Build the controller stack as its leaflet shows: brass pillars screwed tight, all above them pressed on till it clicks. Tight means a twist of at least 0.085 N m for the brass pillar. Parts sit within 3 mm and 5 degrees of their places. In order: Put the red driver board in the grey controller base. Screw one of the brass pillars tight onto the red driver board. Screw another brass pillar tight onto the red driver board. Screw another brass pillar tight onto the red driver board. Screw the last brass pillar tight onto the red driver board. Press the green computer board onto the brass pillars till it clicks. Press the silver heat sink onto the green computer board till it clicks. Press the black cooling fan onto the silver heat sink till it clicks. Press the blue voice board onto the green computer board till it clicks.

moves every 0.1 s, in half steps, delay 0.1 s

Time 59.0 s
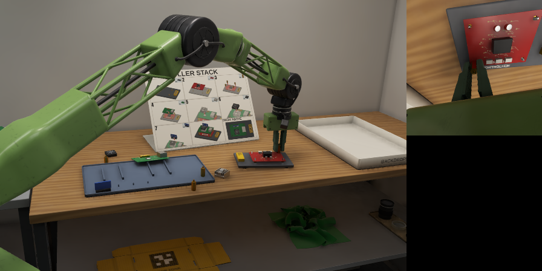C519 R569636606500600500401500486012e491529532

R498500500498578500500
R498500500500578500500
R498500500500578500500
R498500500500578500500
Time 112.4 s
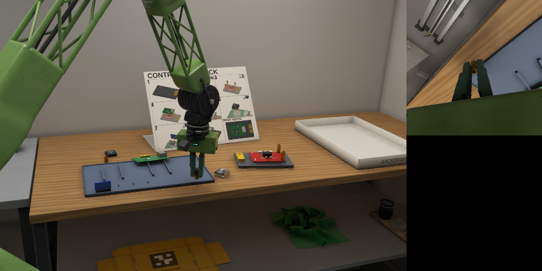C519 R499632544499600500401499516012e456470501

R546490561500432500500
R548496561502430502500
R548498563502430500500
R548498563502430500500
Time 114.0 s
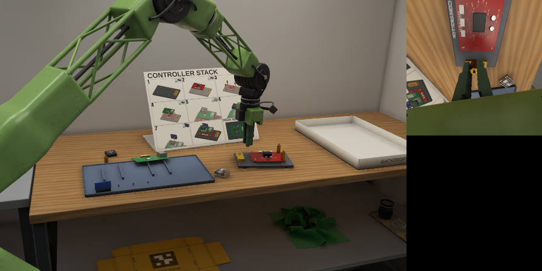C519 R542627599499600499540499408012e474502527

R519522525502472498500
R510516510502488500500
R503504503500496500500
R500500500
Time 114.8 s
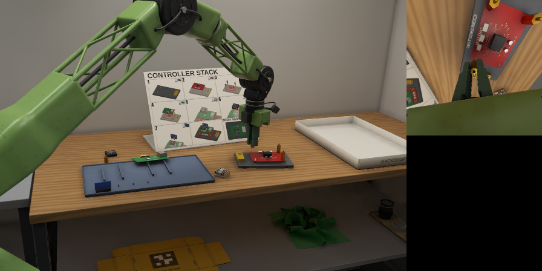C519 R545630604500600500557500418012e477510531

R500524502
R498514500
R500508498
R500508500
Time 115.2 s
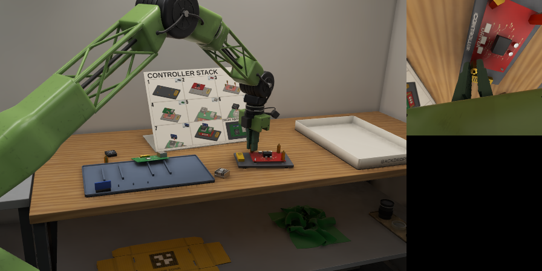C519 R545635604499600500557501418012e478512532

R500506500
hold
hold
R500506500500508500500
R500506500500520500500
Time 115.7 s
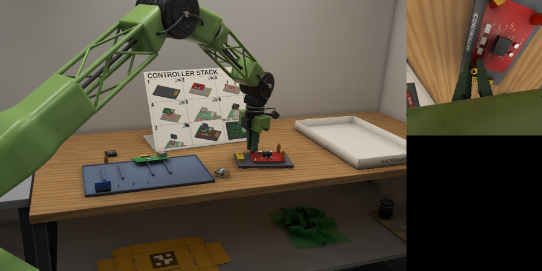C519 R545635604499600500556501417012e478512532

R500506500500544500500
R500506500500568502500
R500506500500578502500
R500506500498580500500
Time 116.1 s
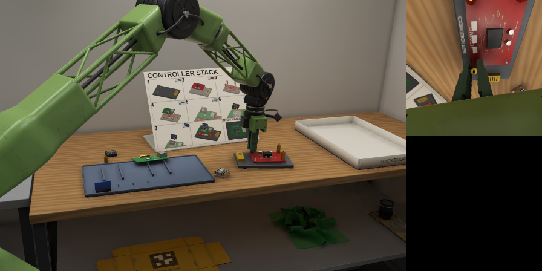C519 R545635604499600501521501402012e478512532

R500506500498582500500
R500506500498582502500
R500506500498582502500
R500506500498582500500
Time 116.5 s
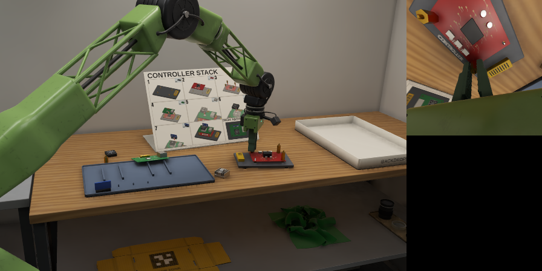C519 R545635604499600500460500408012e478512532

R500504500500582500500
R498504498500582502500
R498504498498580502500
R498504498498580502500
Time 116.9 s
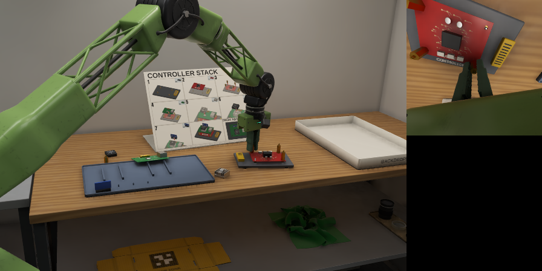C519 R545635604499600501414500449012e478512532

R498504498498582502500
R498504498498582502500
R498504498498582502500
R498504498498582502500
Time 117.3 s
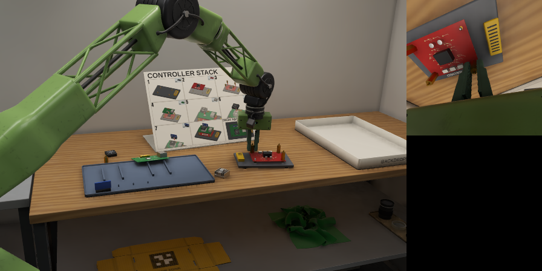C519 R545635604499600501400499508012e478512532

R498504498498582502500
R498504498498582502500
R498504498498582502500
R498504500498580502500
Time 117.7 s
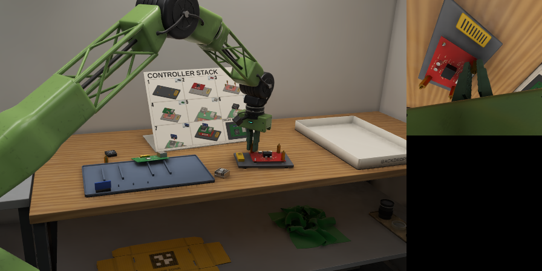C519 R545635604499600500424499565012e478512532

R498504500500580502500
R498504500500582502500
R498504500498582502500
R498504500498582502500
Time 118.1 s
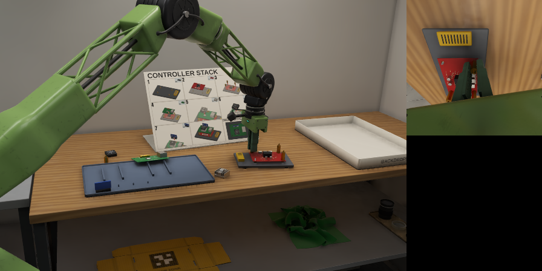C519 R545635604499600500475499597012e478512532

R498504500500582502500
R498504500500582502500
R498504500498582502500
R498504500498582500500
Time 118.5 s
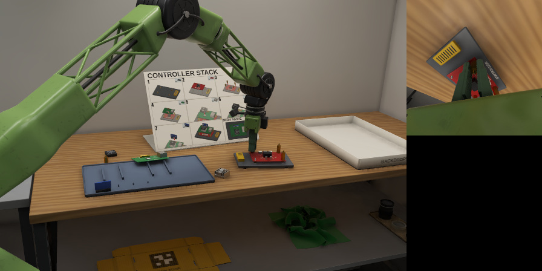C519 R545635604499600500537500593012e478512532

R498504500500580500500
R498504500498580502500
R498504500498582502500
R498504500498582500500
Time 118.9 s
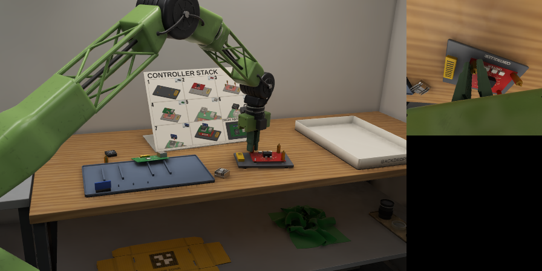C519 R545635604499600500584501555012e478512532

R498504500498582500500
R498504500500582502500
R498504500498582502500
R498504500498582502500
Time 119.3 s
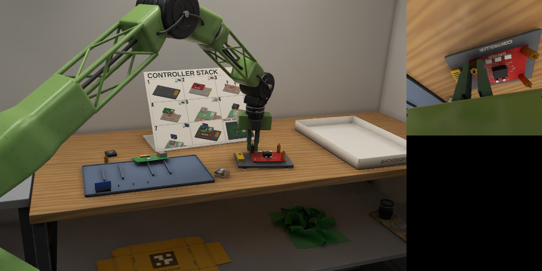C519 R545635604499600501600501496012e478512532

R498504500500580502500
R498504500498570502500
R498504500498540502500
R498504500500514500500
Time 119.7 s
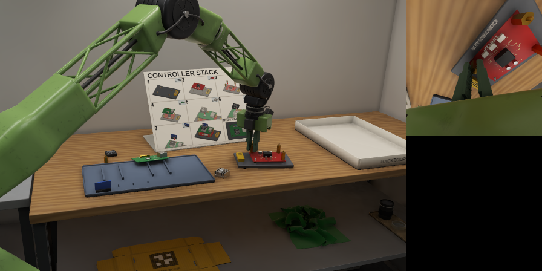C519 R545635604499600500583501445012e478512532

hold
hold
R498504500500492502514
R498504500500482502508
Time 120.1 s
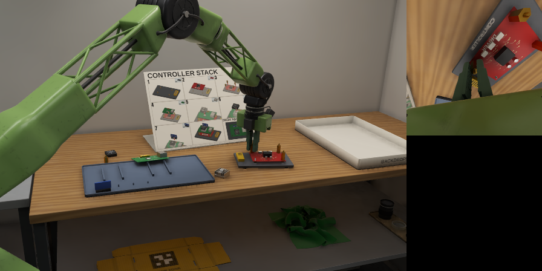C519 R545635604499600500582501443012e478512532

R500504500500458500500
R500498500502432500500
R503500503502422500500
R503500503502420498500
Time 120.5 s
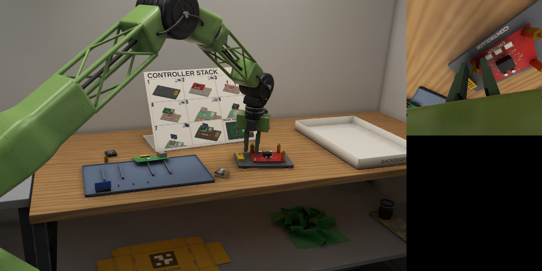C519 R545636604498600500598502478026e478512532

R502500500502418498500
R500498498502418500500
R502498500500420500500
R502500502500420498500
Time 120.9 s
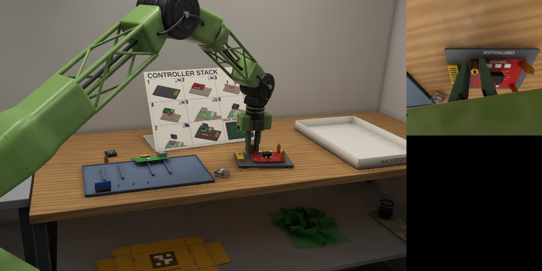C519 R545636604498600500592501539020e479512532

R500500502502420500500
R500500500502420500500
R500500500502420500500
R498500500500420500500
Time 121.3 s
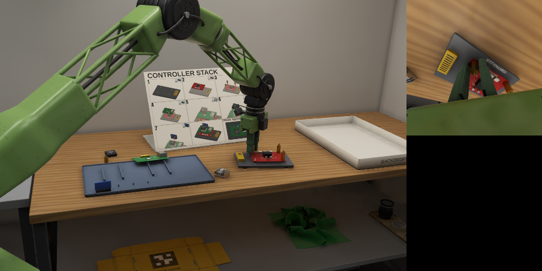C519 R545636604499600500552500585021e479512532

R500500500500422500500
R500500500502422500500
R500500498502420500500
R500500500500420498500
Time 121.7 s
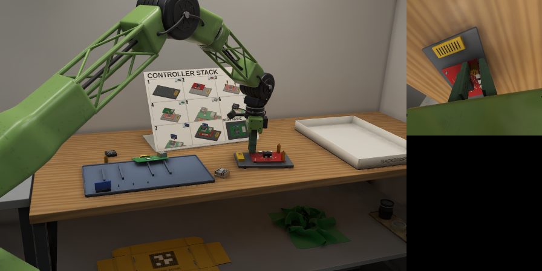C519 R545636604498600500494500600021e478512532

R500500502500420498500
R500500500502420500500
R502500498502420500500
R500500500500420500500
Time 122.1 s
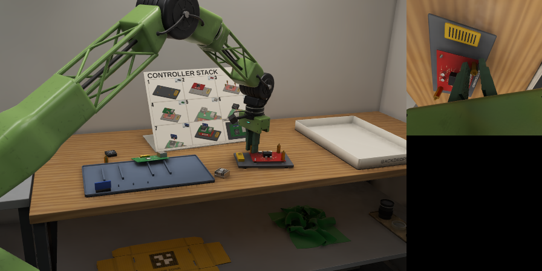C519 R545636604499600501437499578021e478512532

R500500502500420500500
R500500500502420500500
R500500498502420500500
R500500500500420500500
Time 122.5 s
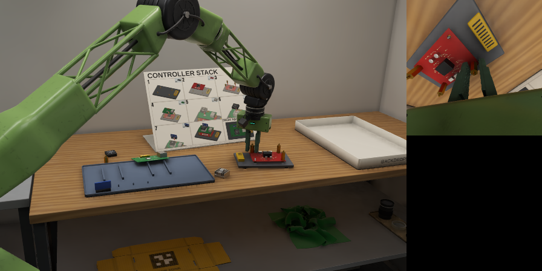C519 R545636604498600501404498527020e478512532

R500502502500422500500
R500500500502422498500
R500498498502420498500
R500500500500420500500
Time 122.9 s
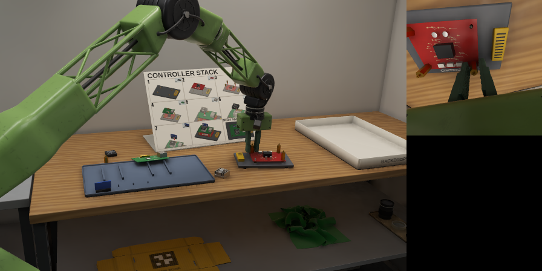C519 R545636604499600501406499467021e478512532

R500502502500420500500
R500502500502420500500
R500500500502420500500
R500498500500420500500
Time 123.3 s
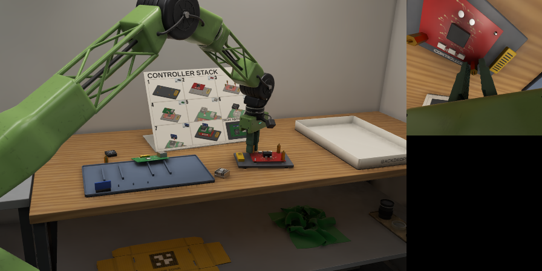C519 R545636604498600500443499418021e479512532

R500500500500420500500
R500500500502436500500
R500500500502468500500
hold
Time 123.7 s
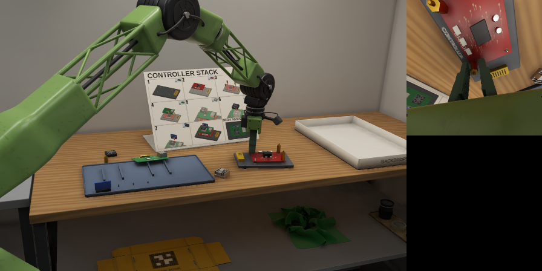C519 R545636604498600500491500400021e479513532

hold
R500500500500508500486
R500500500500518500500
R500500500498544500500
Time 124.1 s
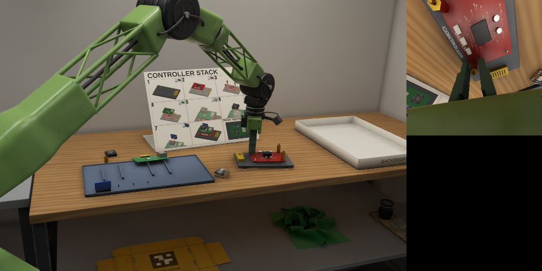C519 R545636604498600500488500401015e479512532

R500500500498568500500
R500500500498578500500
R500500500498580500500
R500500500498580500500
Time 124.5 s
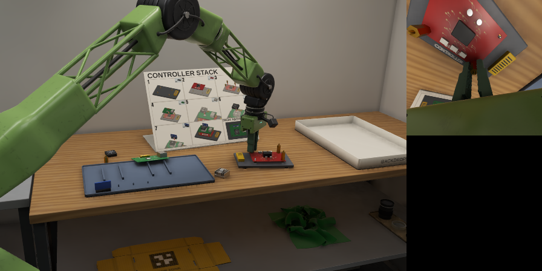C519 R545636604499600500441499419012e478512532

R500500498498580500500
R500500498498580500500
R498500498498580502500
R498500500498580502500
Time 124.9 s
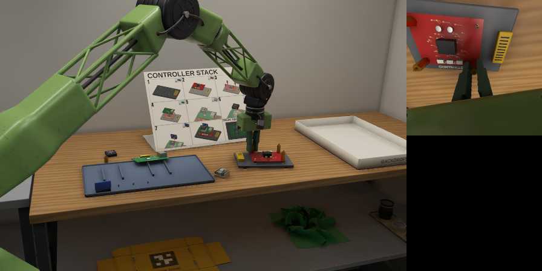C519 R545636604499600501405499469012e478512532

R498500498498580502500
R498500498498580502500
R498500498498580502500
R498500498498580502500
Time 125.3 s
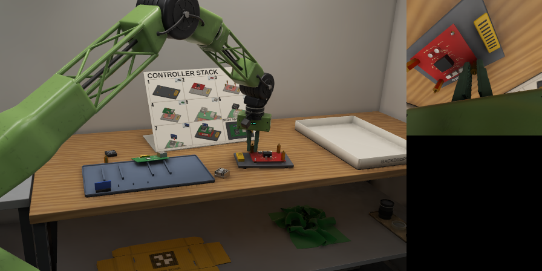C519 R545636604499600501404499530012e478512532

R498500500498580502500
R498500500500578502500
R498500500500578502500
R498500498498580502500
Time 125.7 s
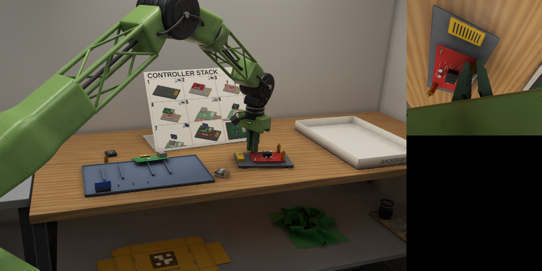C519 R545636604499600500439499579012e478512532

R498500500498580502500
R498500500500580500500
R498500500500580500500
R498500500498580500500
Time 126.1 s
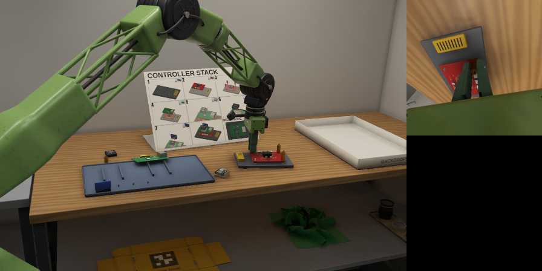C519 R545636604499600500496500600012e479512532

R498500500498580502500
R498500500500580502500
R498500500500580500500
R498500500498580500500
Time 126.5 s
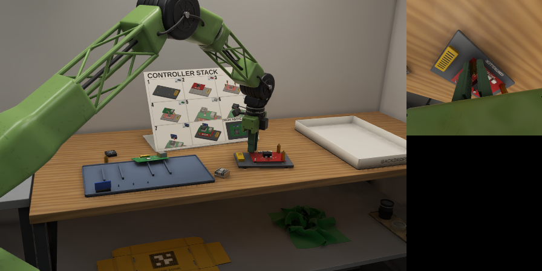C519 R545636604499600501555500584012e479512532

R498500500498580502500
R498498500498580502500
R498498500498580500500
R498498500498580500500
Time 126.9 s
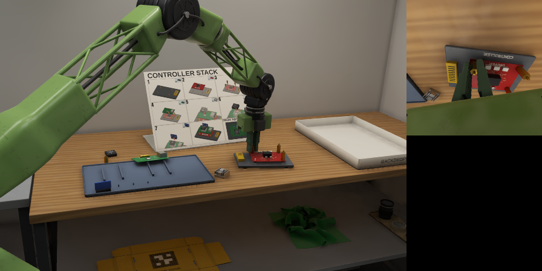C519 R545636604499600501593501536012e479512532

R498498500498580502500
R498498500498580502500
R498498500498580502500
R498498500500580502500
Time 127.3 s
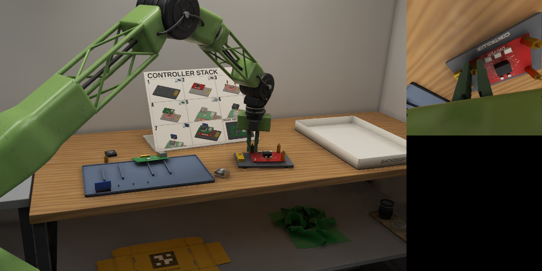C519 R545636604499600500597501476012e478512532

R498498500500564500500
R498498500500532500500
hold
hold
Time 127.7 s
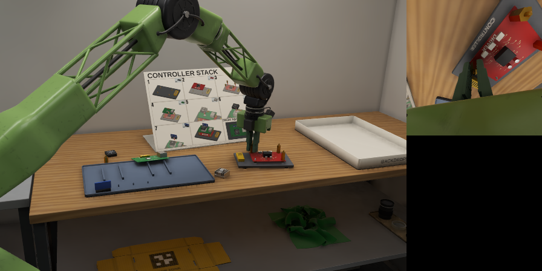C519 R545636604499600500581501442012e478512532

R500498500500492502514
R500498500500480502508
R500500500500456500500
R500500500502432500500
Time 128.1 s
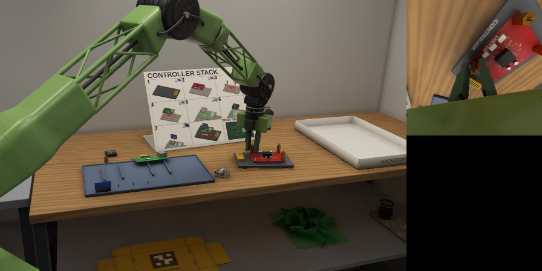C519 R545636604499600500587501451020e478512532

R500500500502422500500
R500500500500420500500
R500500502500420500500
R500500500502420500500
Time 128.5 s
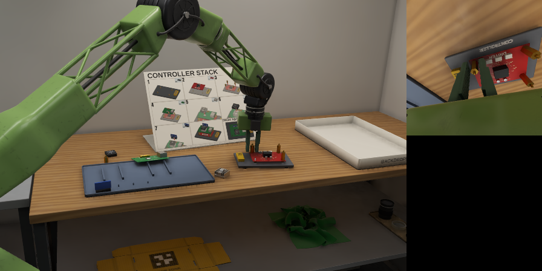C519 R545636604498600500600502509021e478513532

R500500498502420500500
R500500500502420498500
R500500502502420498500
R500500500500420500500
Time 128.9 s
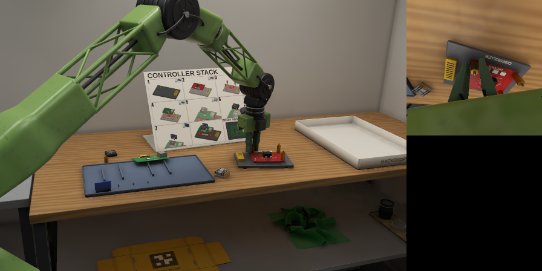C519 R545636604499600501576500565021e478512532

R500500500500420500500
R500500500502420500500
R500498500502422500500
R500502500500422500500
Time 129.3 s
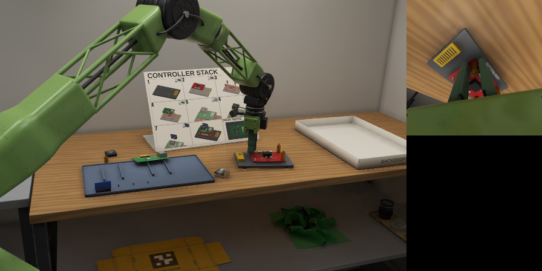C519 R545636604499600501525500597021e478512532

R500502500500420500500
R500500500502420500500
R500498500502420500500
R500500500500420498500
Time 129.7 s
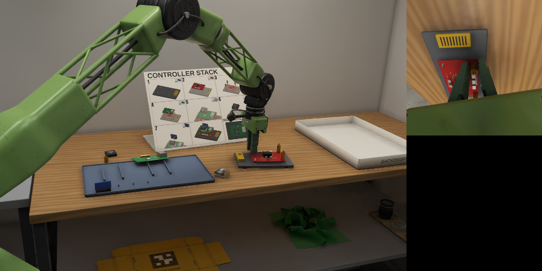C519 R545636604498600500464499593021e479512532

R500500500500420498500
R500500500500420500500
R500500500502420500500
R500500500502420500500
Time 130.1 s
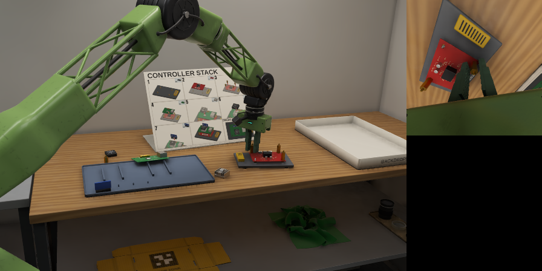C519 R545636604499600500417499555021e478512532

R500498500500420500500
R500500500500422500500
R500502500502422500500
R500500500502420500500
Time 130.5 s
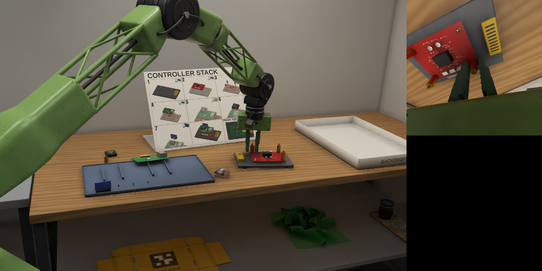C519 R545636604498600500400498497021e478512532

R500500500500420500500
R500500500500420498500
R500500500502420498500
R500500500502420500500
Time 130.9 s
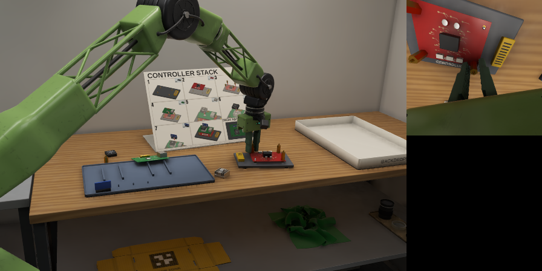C519 R545636604499600500420499440020e478512532

R500500500500420500500
R500500500500420500500
R500498500502420500500
R500500500502436500500
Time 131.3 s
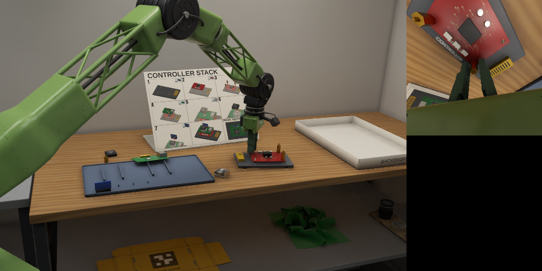C519 R545636604499600500470500405021e478512532

R500500500500468500500
hold
hold
hold
R500500500500508500486
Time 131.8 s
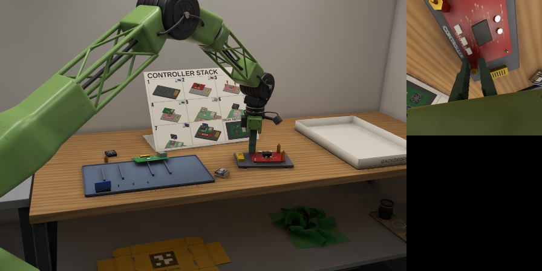C519 R545636604498600500491500400021e479513532

R500500500500518500500
R500500500500542500500
R500500500500568500500
R500500500498578500500
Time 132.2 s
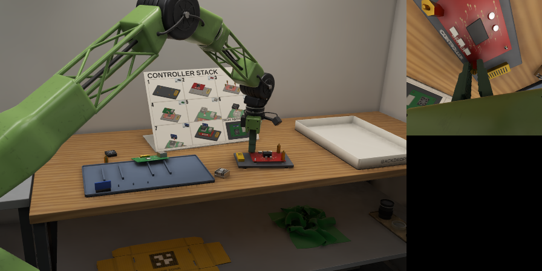C519 R545636604498600500474500403013e479512532

R500500500498580500500
R500500500498580500500
R500500498498580500500
R500500498498580502500
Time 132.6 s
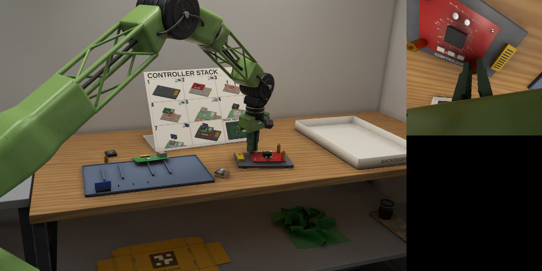C519 R545636604499600501424499436012e478512532

R498500498498580502500
R498500500498580502500
R498500498498580502500
R498500498498580502500
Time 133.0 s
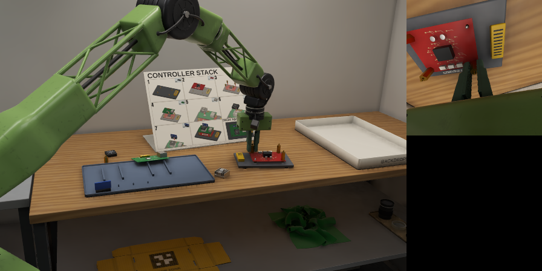C519 R545636604499600501400499492012e478512532

R498500498498580502500
R498500498498578502500
R498500500498578502500
R498500500498580502500
